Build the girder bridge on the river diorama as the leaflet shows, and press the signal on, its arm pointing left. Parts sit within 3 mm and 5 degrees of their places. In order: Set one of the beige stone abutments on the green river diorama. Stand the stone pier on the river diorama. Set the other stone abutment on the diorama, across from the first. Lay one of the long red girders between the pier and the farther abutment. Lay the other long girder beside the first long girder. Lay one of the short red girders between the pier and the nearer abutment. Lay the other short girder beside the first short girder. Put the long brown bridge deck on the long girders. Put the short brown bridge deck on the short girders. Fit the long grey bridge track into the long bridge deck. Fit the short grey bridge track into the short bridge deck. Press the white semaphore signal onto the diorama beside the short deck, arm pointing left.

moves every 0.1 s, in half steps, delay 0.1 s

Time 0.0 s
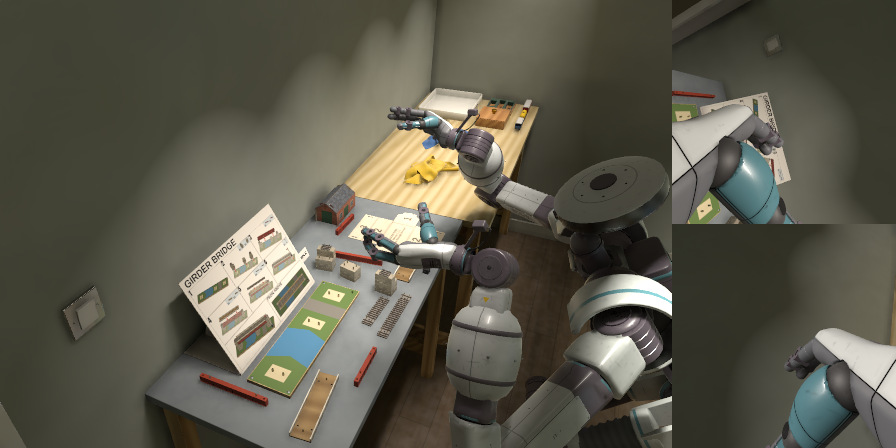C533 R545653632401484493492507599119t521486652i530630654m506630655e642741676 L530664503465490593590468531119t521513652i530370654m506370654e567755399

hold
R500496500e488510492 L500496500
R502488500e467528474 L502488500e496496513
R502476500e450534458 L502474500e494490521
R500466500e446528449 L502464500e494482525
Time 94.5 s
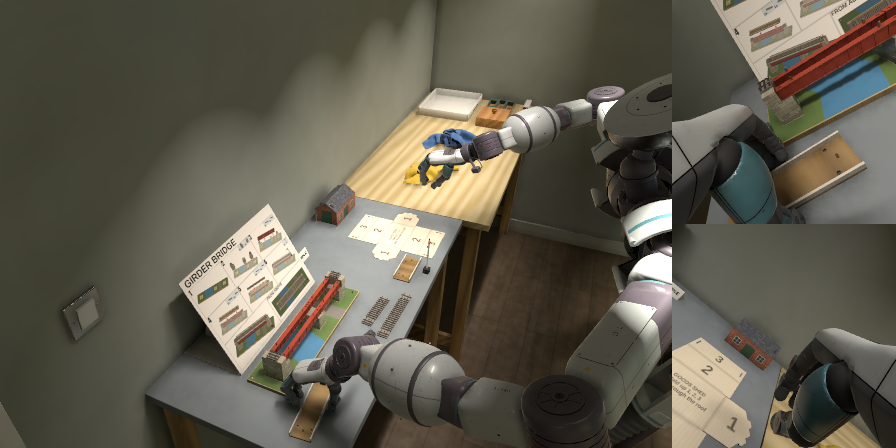C533 R580728667475594523411468534014t521541653i530575654m505575654e726664680 L483767462500600499594499467067t521486653i530398655m506398654e585673377

L500500500498500500500i500505500
Lt500496500i500505500m500505500
Lt500497500i500505500m500505500
Lt500497500i500505500m500505500
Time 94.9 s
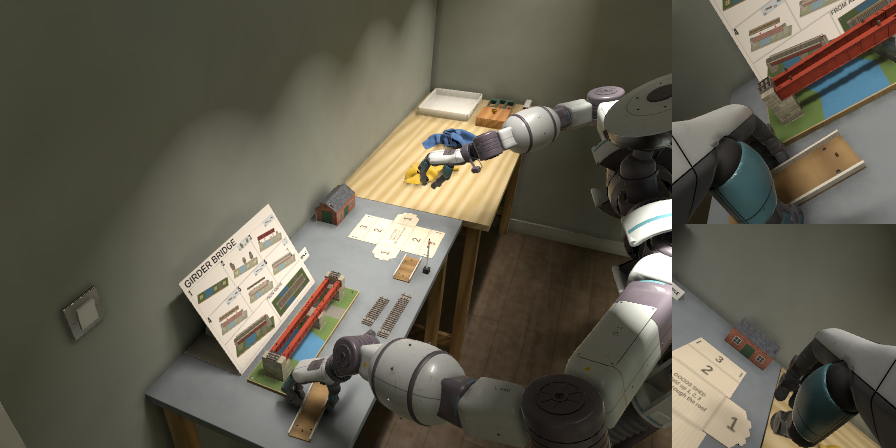C533 R580728667475594523412468534014t521541653i530575654m505575654e726664680 L483767462500600499594499467056t521480653i530403655m506403654e584673377

Lt500501500i501500500m499500500
Lt501496500i500502500m500500499
Lt501491499i500504499m500502499
Lt501488498i500507499m500504499
L500494500
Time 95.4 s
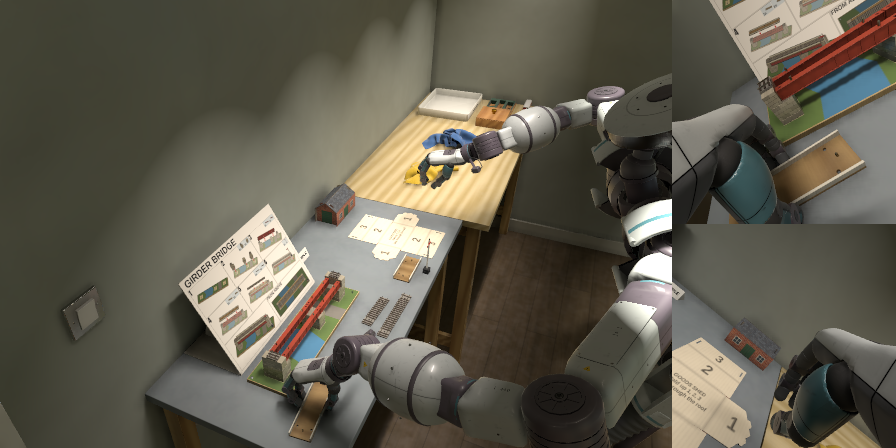C533 R580728667475594523411468534014t521541653i530575654m505575654e726664680 L483767462500600499594499467052t521478653i530406654m506405654e584673377

L500482500502500500500t501488498i500508499m500505499e502488498
L500470500e503482495
L500462500t500489499
L502472500
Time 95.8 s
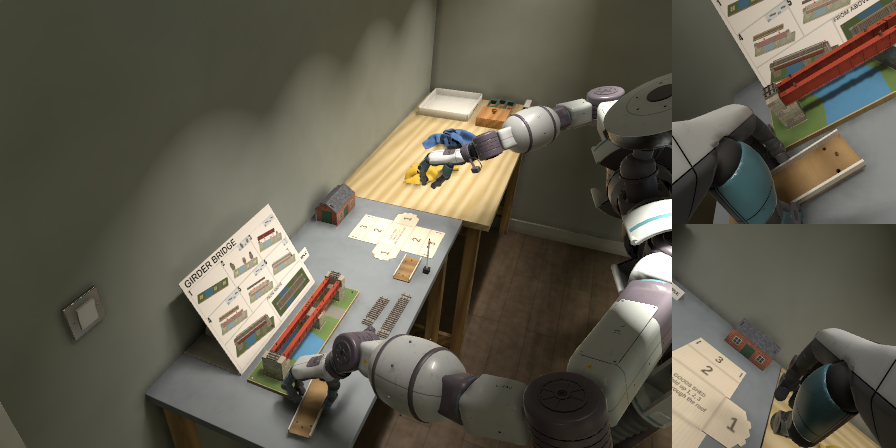C533 R580728667475594523412468534014t521541653i530575654m505575654e726664680 L483763462500600500594500467051t522478653i530406654m506406654e585671376

L500482498
L500496498
hold
hold
L499484504
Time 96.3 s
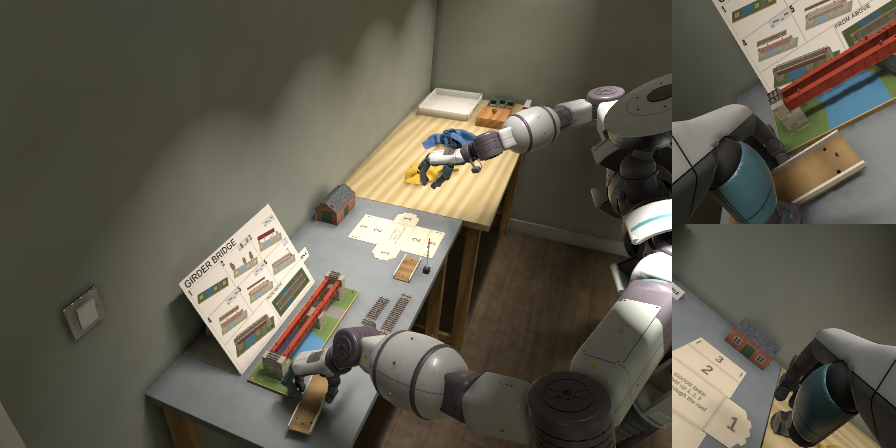C533 R580728667475594523411468534014t521541653i530575654m505575654e726664680 L483760461500600499594499467051t521478653i530406654m506406654e586670376

L496468513
L490448534
L484442560500502500500
L475440584498506500500e457478544
